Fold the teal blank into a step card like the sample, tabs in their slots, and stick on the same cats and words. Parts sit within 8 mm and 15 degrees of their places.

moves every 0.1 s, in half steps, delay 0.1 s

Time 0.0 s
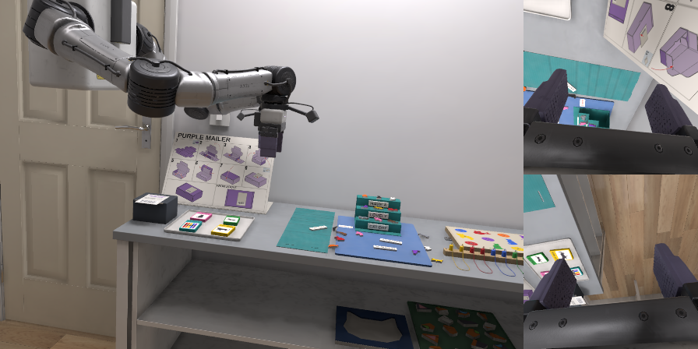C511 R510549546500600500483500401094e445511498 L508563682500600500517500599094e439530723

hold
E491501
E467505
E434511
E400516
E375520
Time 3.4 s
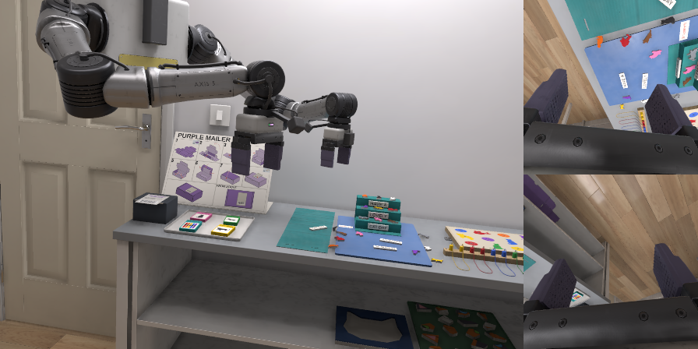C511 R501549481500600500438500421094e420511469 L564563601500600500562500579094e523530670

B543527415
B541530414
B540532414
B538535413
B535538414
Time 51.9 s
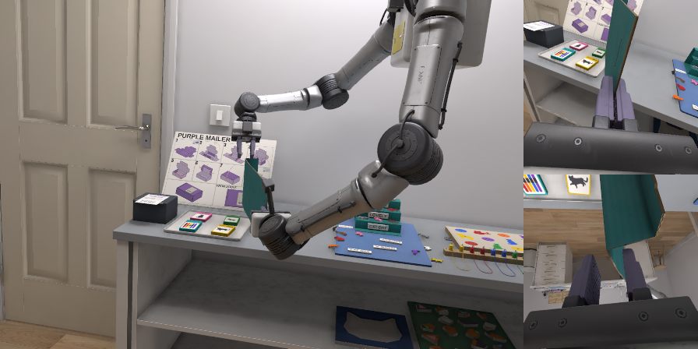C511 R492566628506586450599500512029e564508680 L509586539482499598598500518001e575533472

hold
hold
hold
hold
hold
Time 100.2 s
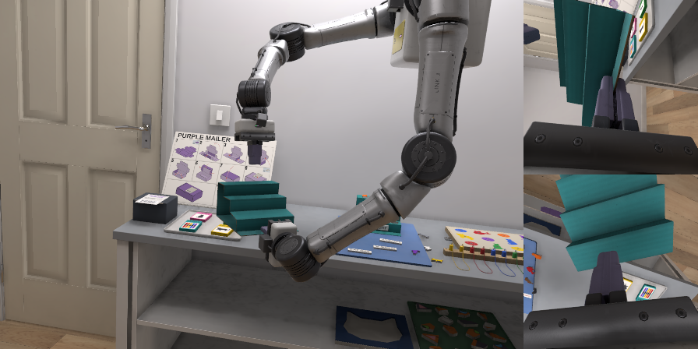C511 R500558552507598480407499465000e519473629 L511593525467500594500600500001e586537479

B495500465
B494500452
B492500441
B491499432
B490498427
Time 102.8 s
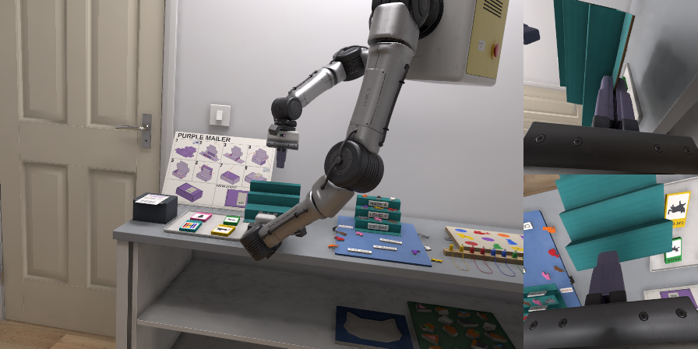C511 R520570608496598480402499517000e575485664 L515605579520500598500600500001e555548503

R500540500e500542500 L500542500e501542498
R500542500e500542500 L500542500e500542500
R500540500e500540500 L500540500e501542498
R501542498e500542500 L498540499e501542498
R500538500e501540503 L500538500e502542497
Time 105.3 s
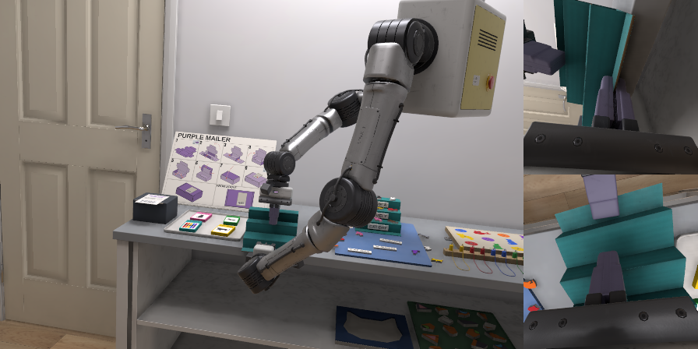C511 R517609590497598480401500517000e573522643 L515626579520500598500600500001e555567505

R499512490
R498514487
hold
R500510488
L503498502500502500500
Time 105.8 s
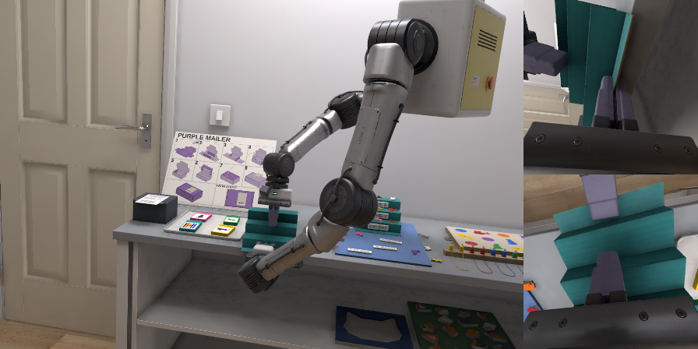C511 R516610589497598481402500517000e572522642 L515626579519500598500600500001e555567504

hold
R501504491
R502488497
R502470504
R503450523
R505440535
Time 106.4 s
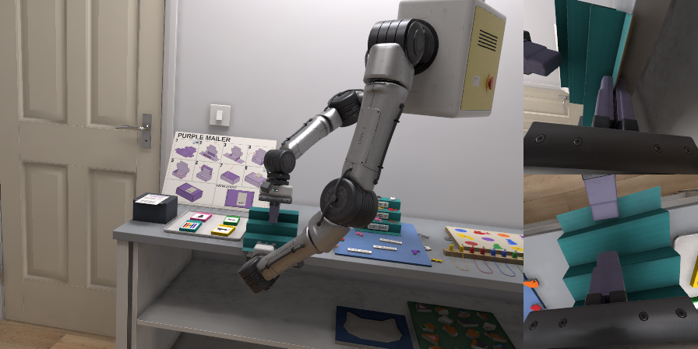C511 R517604590496598480401500517000e572519647 L516626579520500598500600500001e555567504

R509458552
R513484565e519478555
R512500570
R510506562
R507514539
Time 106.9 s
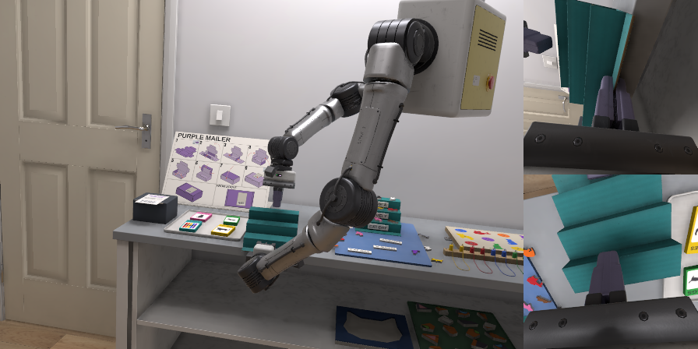C511 R520599606496598480401500517000e577514660 L515626580520500598500600500001e554567505

R504520516
R501520503
R498516499
hold
R500504500 L500500500
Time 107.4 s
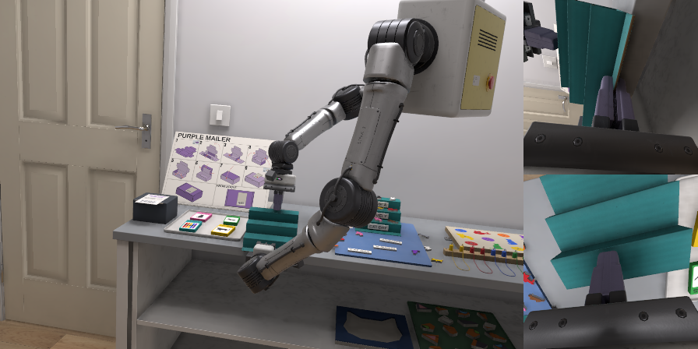C511 R520603608496598480401500517000e578516660 L515626579520500598500600500001e554567504

hold
hold
L500500500500500500517
hold
hold
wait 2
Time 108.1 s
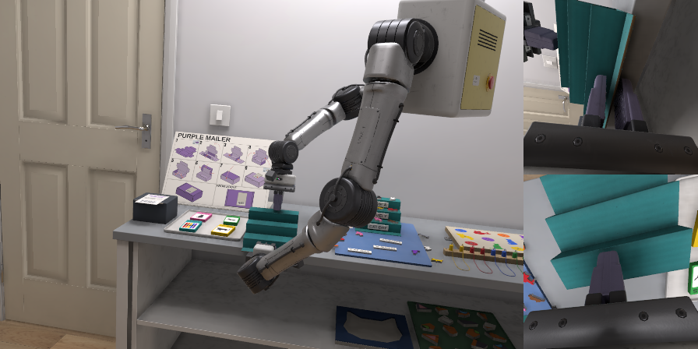C511 R520603608496598480401500517000e578516660 L515626579520500598500600500018e554567505

hold
L496500484
L491500456
L490492434500500500540
L494474434500500500540
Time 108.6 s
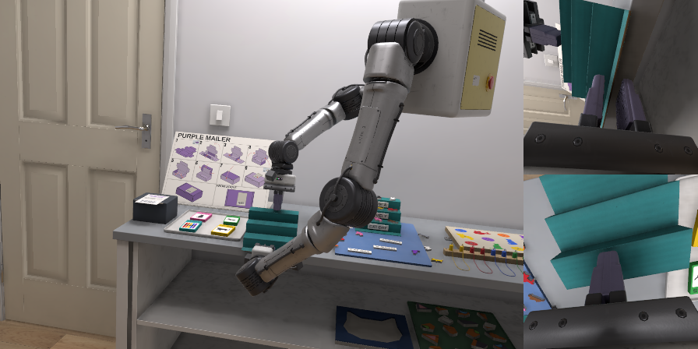C511 R520603608496598480401500517000e578516660 L514626572520500598500600500018e554566500

L510464450492512514540
L534466466477532535540
L548470477469548549540
L556474484469556554540e461450419
L558478488469560554534e450448436
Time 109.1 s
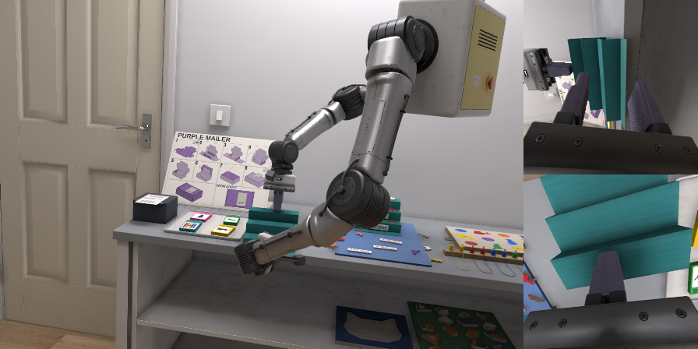C511 R520603608496598480401500517000e578516660 L523617563544529585467593486058e552557479

L558478488471562553500
L557480489475566550500
L556482496479568548500
L553484501484570546500
L553488505488572544500
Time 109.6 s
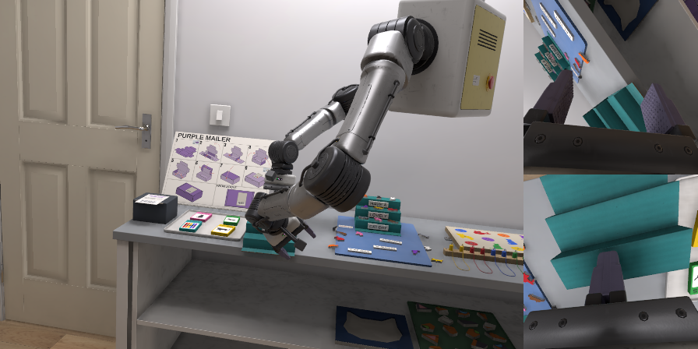C511 R520603608496598480401500517000e578516660 L538612561560568542424565503083e538547473

L550494510492574542500
L548496517495574541500
L545498522498576538500
L541500524502576536500
L539502525505578531500
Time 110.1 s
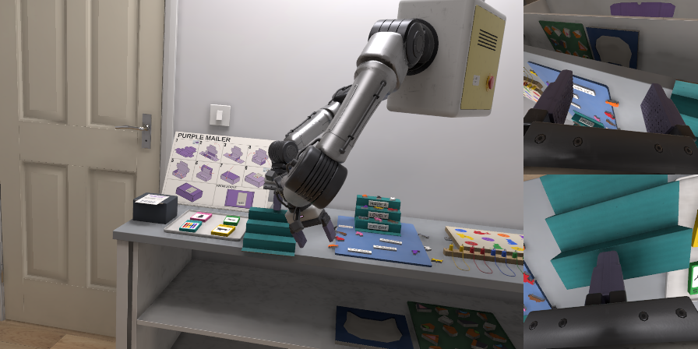C511 R520603608496598480401500517000e578516660 L550611565544590502425536556083e531551485

L539502525507580527500
L537502528508580526500
L537502528512580523500
L537502528513582517500
L537500528513584514500
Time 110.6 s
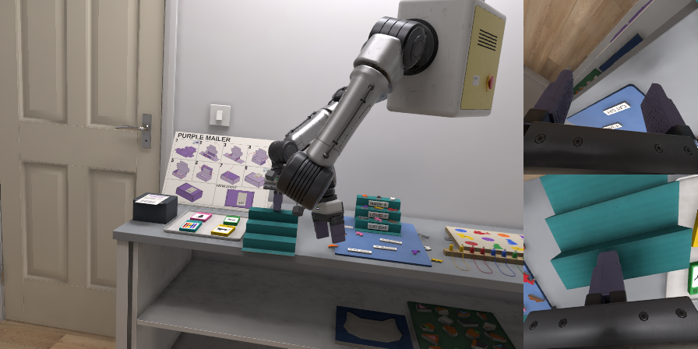C511 R520603608496598480401500517000e578516660 L559612572519597488472518594083e529555498

L537500531514582513500
L537500531514582508500e493508552
L537500528513582505500e492504549
L537500528512584503500e489500551
L537500528511586502500
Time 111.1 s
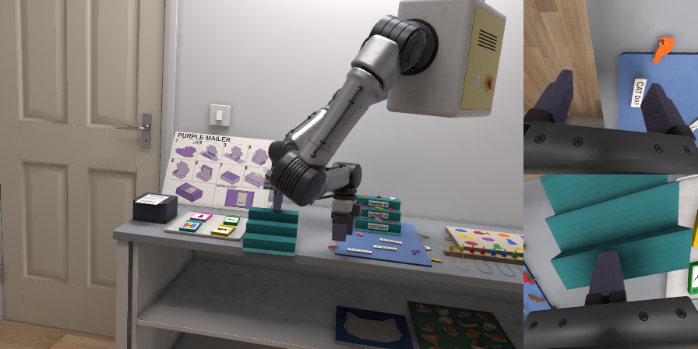C511 R520603608496598480401500517000e578516660 L570612581501600493552505585083e525557516

L537500528509584501500
L537500528507584500500
L535500527505584496500
L533500526502584497500
L534500525502586497500
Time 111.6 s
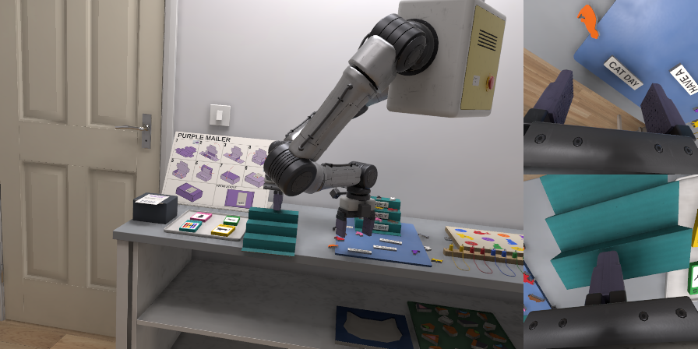C511 R520603608496598480401500517000e578516660 L578612587499600499595501531083e522555529

L532506521501574498500
L523520516501550498500
L513524510500526500500
L505514503500510500500
hold
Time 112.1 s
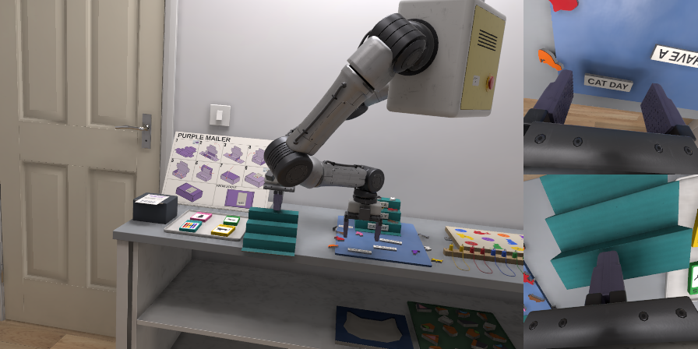C511 R520603608496598480401500517000e578516660 L585616592500600500598500483083e521552543

hold
L501514498501500498497
L502528497
L500534496
L502532497500502500500
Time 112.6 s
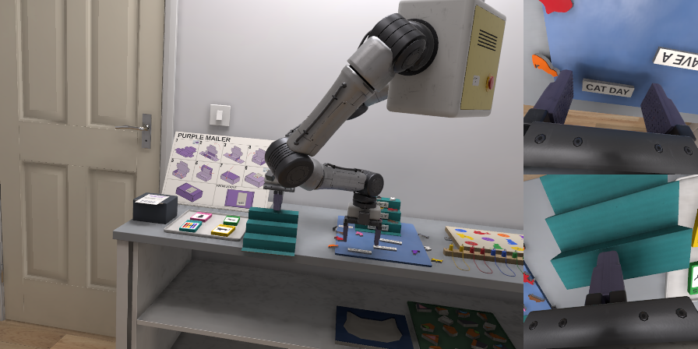C511 R520603608496598480401500517000e578516660 L584620591500600500598500483080e522553542

L501526498500502500497e511508493
L500518500
L500508500500500500497
hold
L503500499500500500497
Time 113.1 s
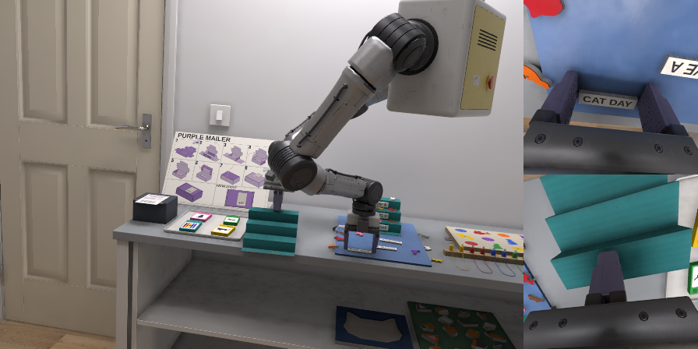C511 R520603608496598480401500517000e578516660 L584624591500600500598500482074e524555541

hold
L501500498500500500497
hold
hold
L500500500500500500496
L500500500500500500509
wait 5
L500484500
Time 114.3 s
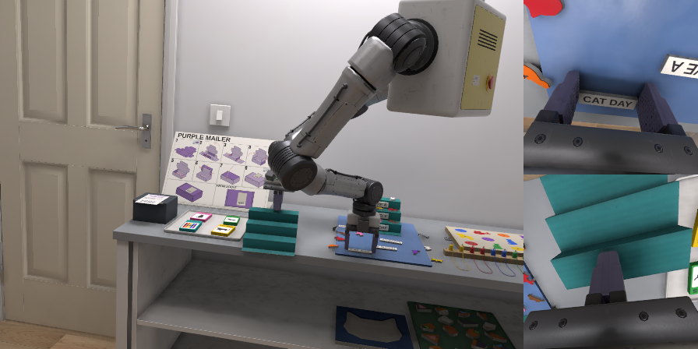C511 R520603608496598480401500517000e578516660 L585624591500600500598500482070e524555541

L500468500
L495454497502496501500
L486450492509492505500
L469464482527478518500
L455484474546462532500
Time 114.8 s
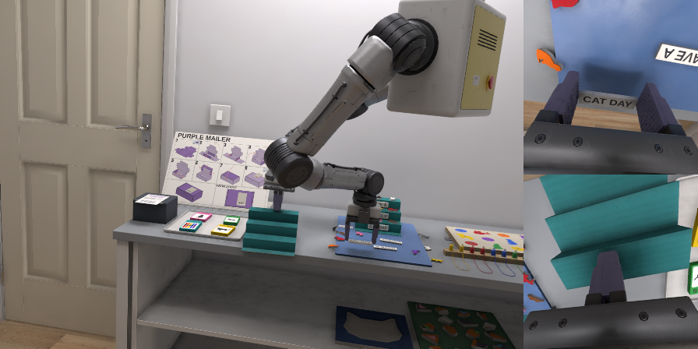C511 R520603608496598480401500517000e578516660 L583616590499600503599502484070e521552540

L447498464557454538500
L441500463560454540500
L435500460565458540500
L429500454567464539500
L420500446571470537500
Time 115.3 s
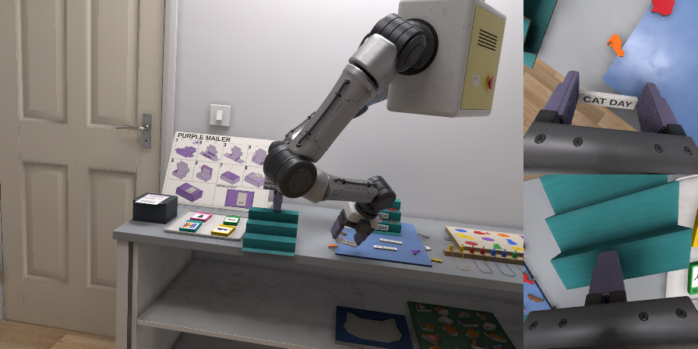C511 R520603608496598480401500517000e578516660 L567613581456578545589530535070e522555514

L412498444574478532500
L404498451574494525500
L396498460570512515500e463460455
L392500474561530506500e446448473
L390500487550546497500e440442488
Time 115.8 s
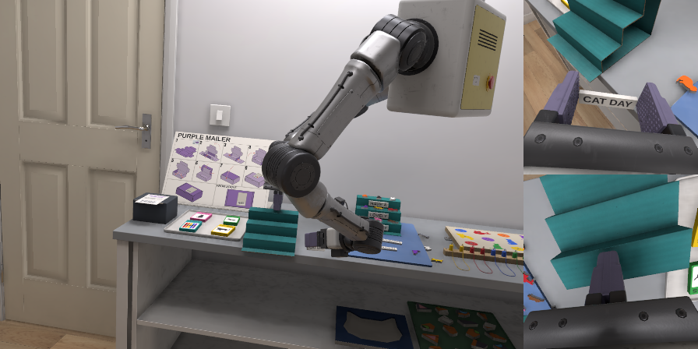C511 R520603608496598480401499517000e578516660 L545613569439531573579519558070e519549500

L399502494537564492500e444440488
L409504498526574492500e454448492
L422510503513576494500e462462510
L437514516505570496500e473480530
L465518540500544496500e489504542
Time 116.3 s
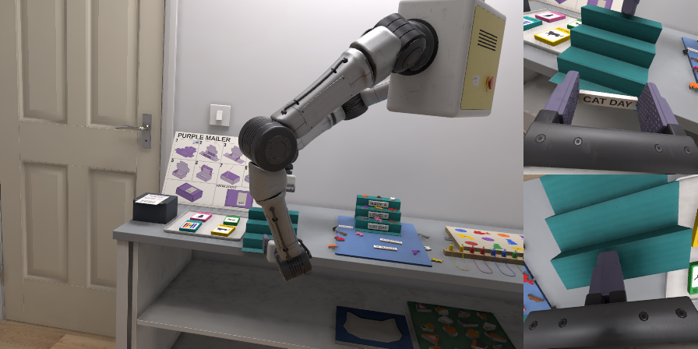C511 R520603608496598480401500517000e578516660 L517615568497505600600501503070e504535500

L492522553499516497500
L506516541
hold
hold
hold
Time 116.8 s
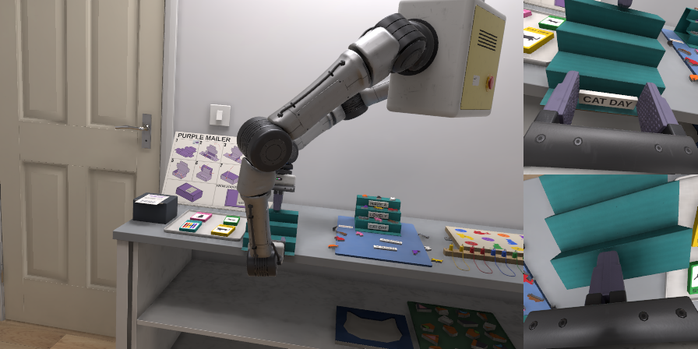C511 R520603608496598480401500517000e578516660 L514618576510505599599500490070e505538506

L504500509502500501500
L503500515
L503500518502500501500
L502500517
L504500516
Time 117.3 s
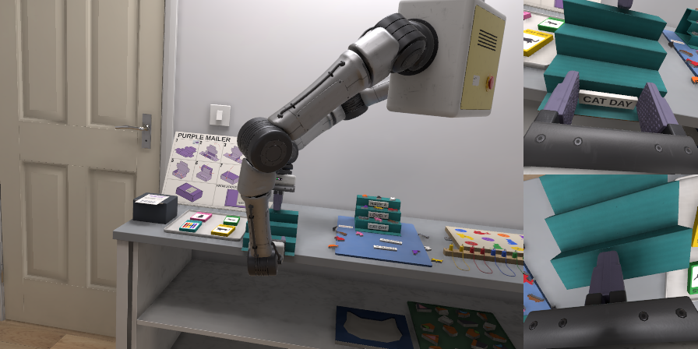C511 R520603608496598480401500517000e578516660 L515618578510504599599500490070e505538508

L504500514
L502500508
hold
hold
L500500500
hold
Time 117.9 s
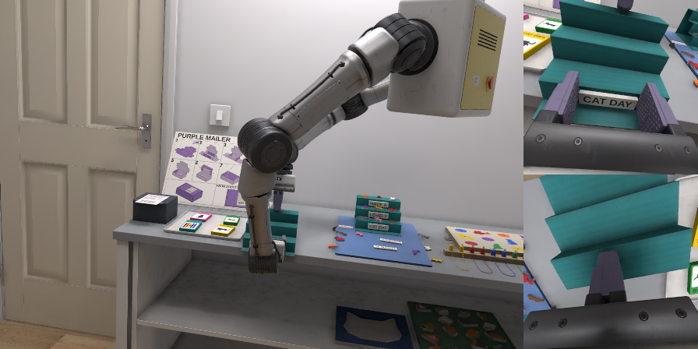C511 R520603608496598480401500517000e578516660 L515618581510504599599501490070e505539509

hold
hold
L502500501500500500510
L502500501500500500505
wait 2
L500500500
hold
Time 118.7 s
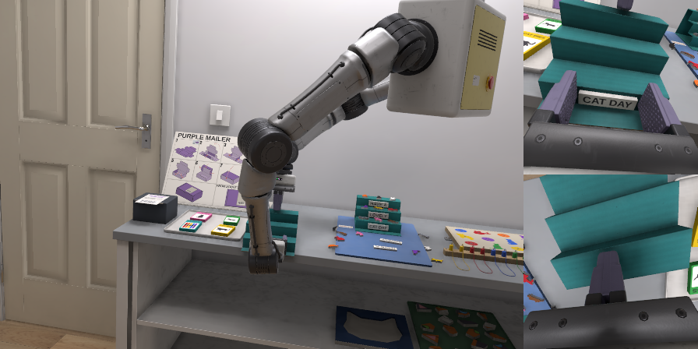C511 R520603608496598480401500517000e578516660 L515618581510504599599500490075e505539509

L499498490
L498496468
L498490448501500498508
L501480438
L511474449496490491500
L527482474484466472500
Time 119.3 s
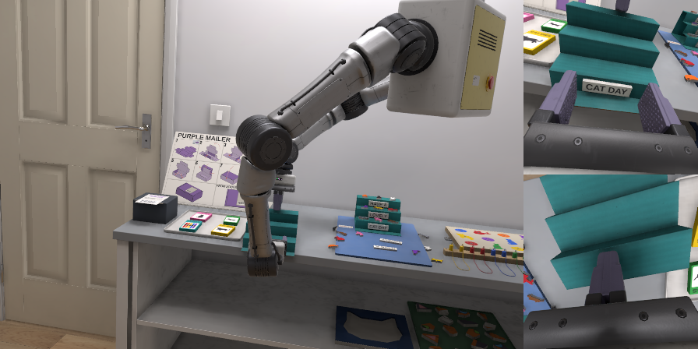C511 R520603608496598480401500517000e578516660 L515615570510504599600499490075e504534500

L542494499474448453500
L549500512472440444500e518502462
L549502515472438444500e520512477
L551504516471438446500e523520488
L555506513471438446500e526528499
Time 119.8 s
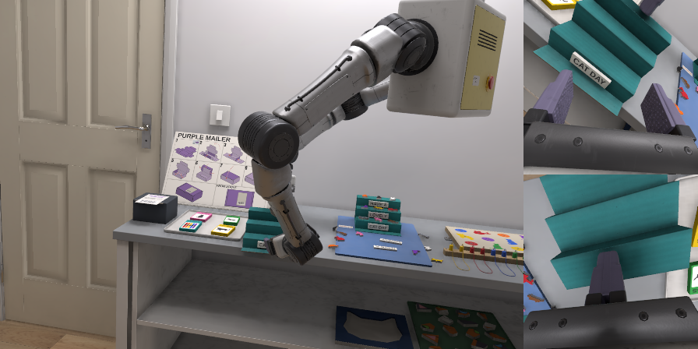C511 R520603608496598480401500517000e578516660 L526613571469531590582462542083e509535490

L558506515474436445500e527536513
L564504514474436445500e529544526
L568504514476436446500e534548534
L573504515476434446500e541554540
L578504518477432447500e547556546
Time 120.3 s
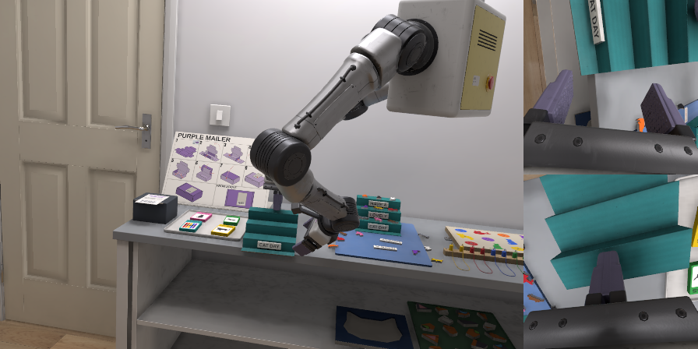C511 R520603608496598480401500517000e578516660 L542614575452569553521450584083e517547497

L582502518479432448500
L588500519483432450500
L596500522485430450500
L605498527487428451500
L610496530491428456500
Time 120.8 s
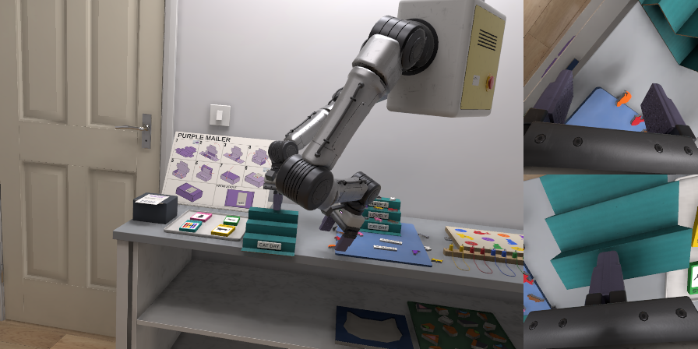C511 R520603608496598480401500517000e578516660 L566614580471595513446472579083e536562508

L617494534494428462500
L621492538497430466500
L620492540501434475500e615530533
L606498537502444485500
L580512526501462491500
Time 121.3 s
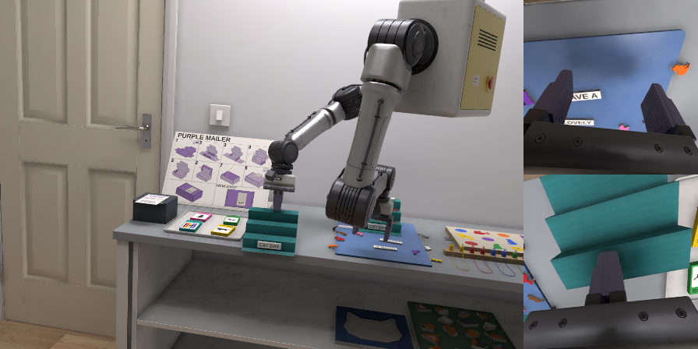C511 R520603608496598480401500517000e578516660 L597612590498600500405498530083e566571516

L546522516499478497500
L518516506
hold
hold
L500500500
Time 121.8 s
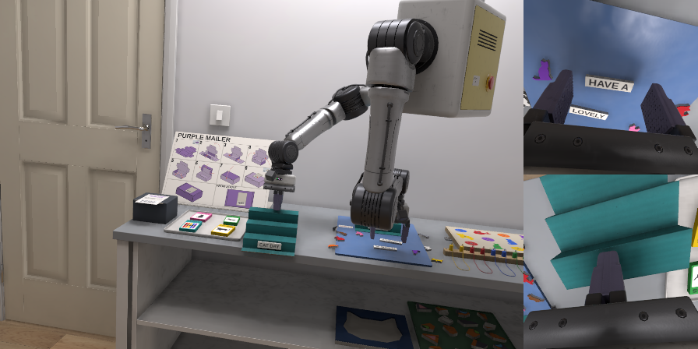C511 R520603608496598480401500517000e578516660 L605615593500600500401500516083e573572518

L500500500501500498497
L500510500501500498496
L500524500
L501534503
L501534503502500501497
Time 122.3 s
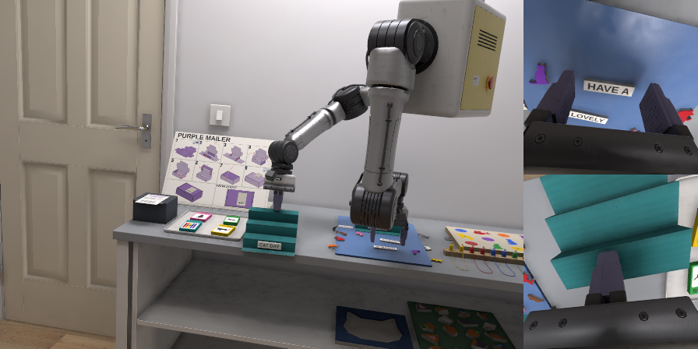C511 R520603608496598480401500517000e578516660 L605619593501600500401501516079e573572518

L499528502
L500520500500500500497
L500510500
L500504500500500500497
hold
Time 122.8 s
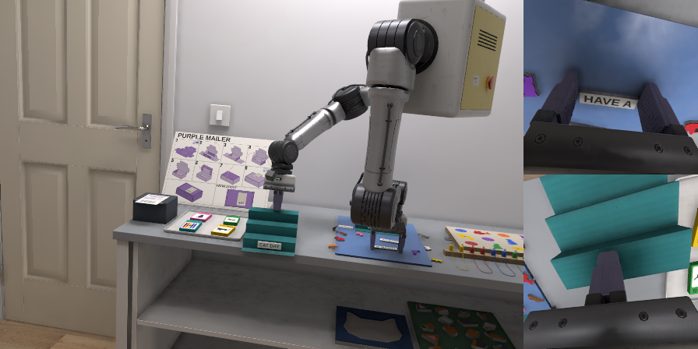C511 R520603608496598480401500517000e578516660 L605624594500600501401500516070e573572519

L501500498500500500497
hold
hold
L501500498500500500496
L500500500500500500509
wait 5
L501484498
L500468500
L495452497499498497500
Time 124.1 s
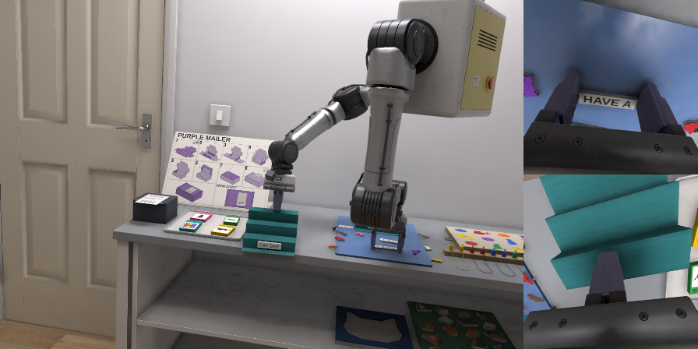C511 R520603608496598480401500517000e578516660 L605623594500600501401500516070e573572518

L483446493499492490500
L461458484494472471500
L441478477492452451500
L432488474490442441500
L429490475490440438500
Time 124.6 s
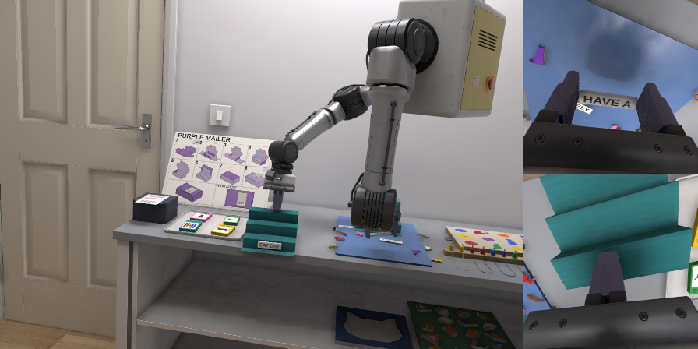C511 R520603608496598480401500517000e578516660 L596612590526597500404526491070e570570508

L427490478490440438500
L426490480490438438500
L426488480491440439500
L423486481491440439500
L422486482491440439500
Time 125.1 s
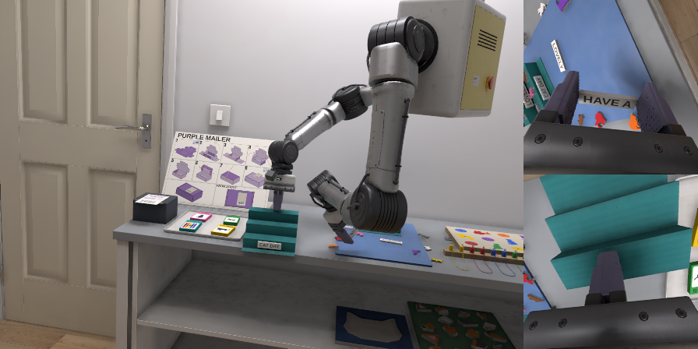C511 R520603608496598480401500517000e578516660 L576609584570569520450566444070e570568498

L422486482492440438500
L420486483492440438500
L419486485492440438500
L416486490491440439500
L410486496491440439500
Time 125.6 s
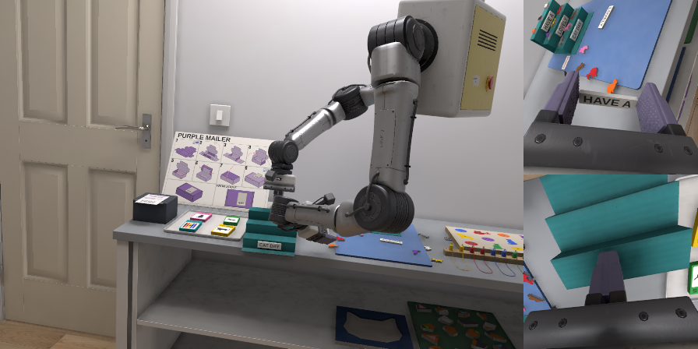C511 R520603608496598480401500517000e578516660 L554605580576528559528568432070e573568497

L408486507494440439500
L408488515494440439500
L409488525491440439500
L408490534491440439500
L413496546494442443500
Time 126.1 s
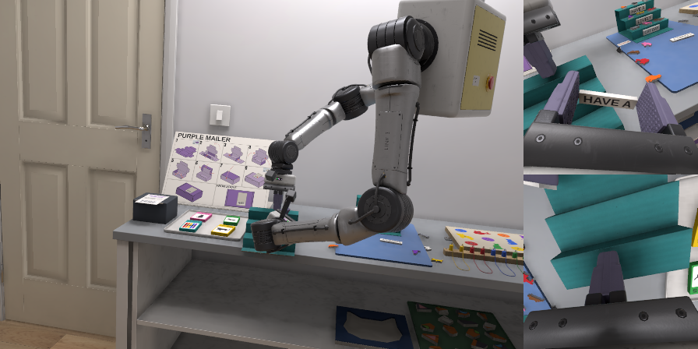C511 R520603608496598480401500517000e578516660 L529602583540499592588529462070e576570505

L426500556495448449500
L457506565496468467500
L487510566
L501508547
hold
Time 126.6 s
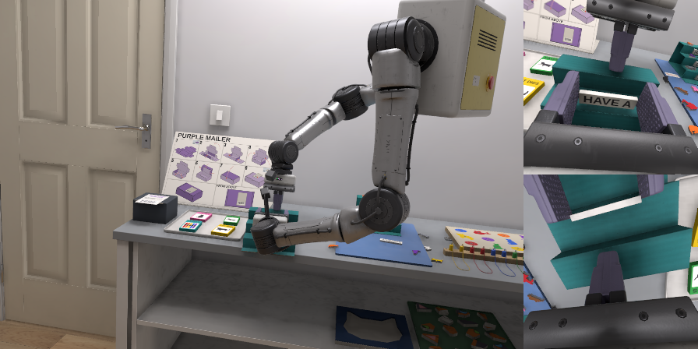C511 R520603608496598480401500517000e578516660 L516603597510494599599500490070e577571517

hold
hold
L502502508
L504502516499500502500
L505502519
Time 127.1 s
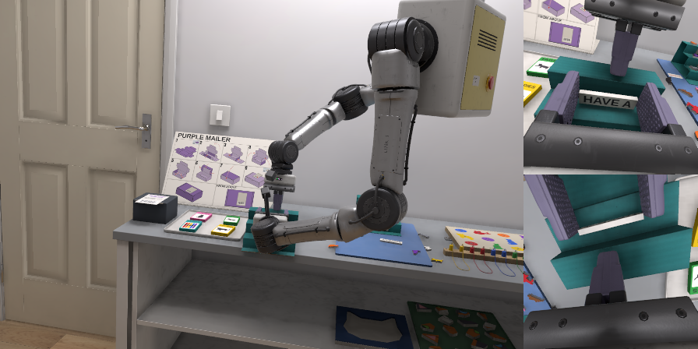C511 R520603608496598480401500517000e578516660 L517603599510495599599500490070e577572517

L503500518
L503500515498500499500
L502498513
L500498507
hold
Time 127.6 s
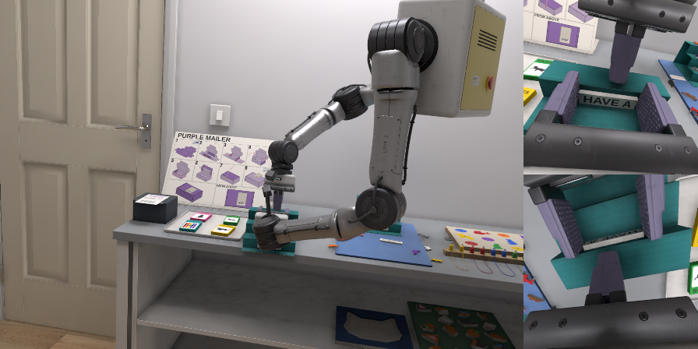C511 R520603608496598480401500517000e578516660 L517603603510496599599500490070e577572520

R501504498
L501500503
L501500503502500501510
L501500503502500501505
hold
L501500503500500500500
L501500498
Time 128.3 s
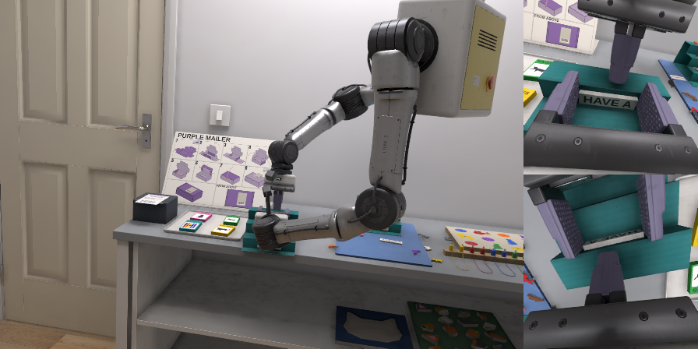C511 R520603608496598480401500517000e578516660 L517603604510495599599500490075e577572520

L498498476
L497494450
L499488434
L511482434500504504508
L546486448502526524500
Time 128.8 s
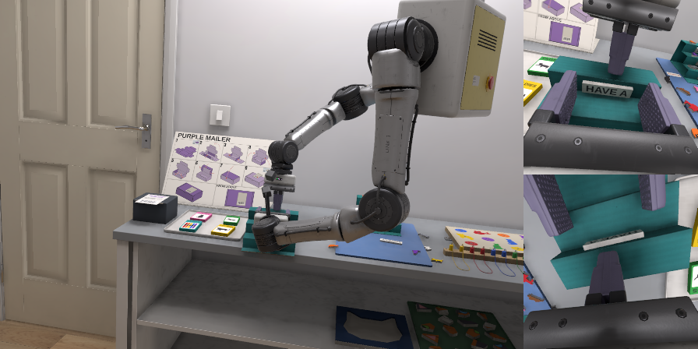C511 R520603608496598480401500517000e578516660 L517602593511496599599501489075e580571511

L581496461506548545500
L601504473509562556500
L606508481510566559500
L606510490510566559500
L603512498510564559500e485496486
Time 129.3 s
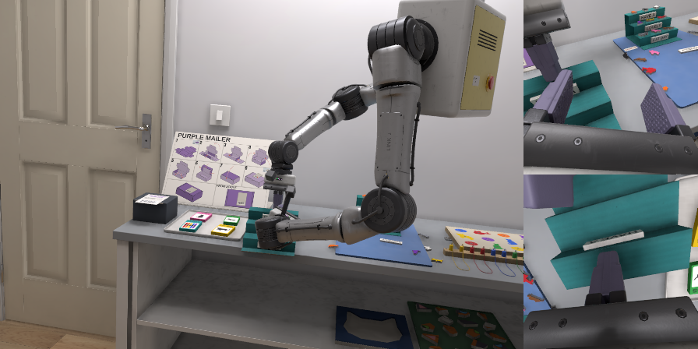C511 R520603608496598480401500517000e578516660 L540601585554505584575542449083e576569501

L602514508510564559500e486498496
L598514518510564559500
L594514525511566560500
L588516528511566560500
L586514532514566559500
